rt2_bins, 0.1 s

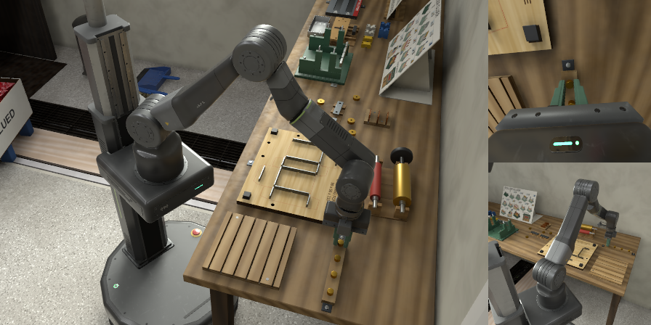R 626 186 17, 0 0 -100, 86 51 0, 16. Base. Camera 1048 -541 1039, -55 49 -68, 67 74 0

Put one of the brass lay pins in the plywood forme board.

0 128 128 128 128 128 128 255 128 128 128
